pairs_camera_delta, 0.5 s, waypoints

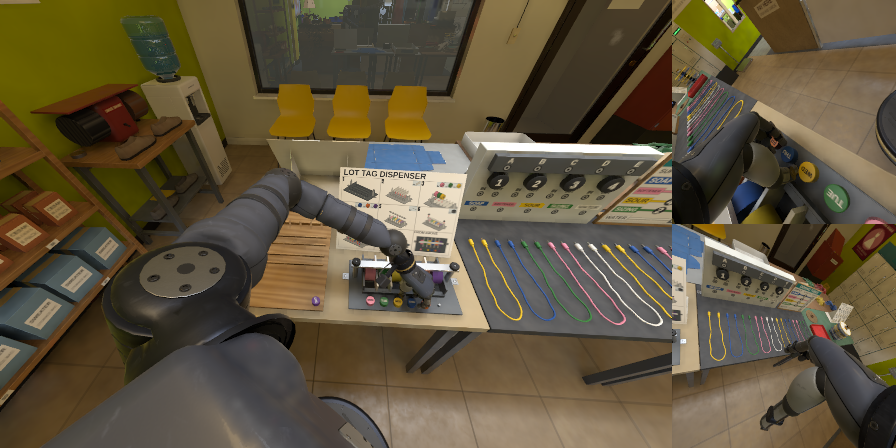R 524 70 172, 0 70 71, 72 -49 49, 96, tips 15 -12 123, 21 106 124, 4 106 125, -13 107 122, -28 104 102. L 230 233 678, 0 70 72, -86 -36 36, 19, tips 15 -23 125, 15 -71 125, 7 -43 73, -10 -41 63, -22 -39 58. Base. Head 46 45. Camera 677, 0 -70 -71

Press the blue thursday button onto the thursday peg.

R: position x=+0 y=+0 z=+0 | L: position x=+23 y=-3 z=-18 grip=+1 thumb thumb_x=+0 thumb_y=+0 thumb_z=+0 middle middle_x=+0 middle_y=-1 middle_z=+2 ring ring_x=+0 ring_y=+1 ring_z=+3 little little_x=+0 little_y=-1 little_z=+1 | head pan=-0.1 tilt=+0.0
